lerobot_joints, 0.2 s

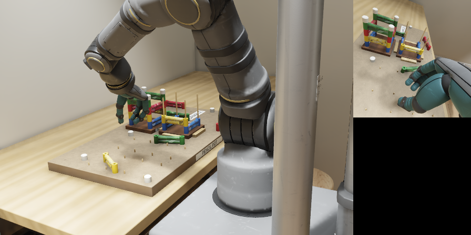R joints 90 -31 85 125 -7 50 121, 411 -76 929, 39 -4 -92, -37 -92 -12, 23, tips 13 21 105, 18 57 105, 3 57 105. Torso joints 477. Base. Camera -196 656 1230, 51 -80 -31, -85 -52 -5
{"j1.pos": 89.8, "j2.pos": -30.5, "j3.pos": 84.6, "j4.pos": 124.8, "j5.pos": -6.5, "j6.pos": 50.1, "j7.pos": 120.9, "grip.pos": 29, "thumb_x.pos": 12.6, "thumb_y.pos": 21.3, "thumb_z.pos": 104.7, "index_x.pos": 18.2, "index_y.pos": 56.6, "index_z.pos": 105.3, "middle_x.pos": 3.1, "middle_y.pos": 57.1, "middle_z.pos": 105.4, "t1.pos": 476.9, "forward.pos": 0.0, "left.pos": 0.0, "turn_left.pos": 0.0}

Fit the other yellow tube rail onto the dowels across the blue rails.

{"j1.pos": 90.7, "j2.pos": -32.5, "j3.pos": 90.8, "j4.pos": 119.5, "j5.pos": -0.1, "j6.pos": 58.9, "j7.pos": 127.1, "grip.pos": 29, "thumb_x.pos": 12.3, "thumb_y.pos": 20.8, "thumb_z.pos": 104.0, "index_x.pos": 18.2, "index_y.pos": 56.8, "index_z.pos": 105.4, "middle_x.pos": 3.2, "middle_y.pos": 57.3, "middle_z.pos": 105.5, "t1.pos": 476.9, "forward.pos": 0.1, "left.pos": 0.1, "turn_left.pos": 0.0}
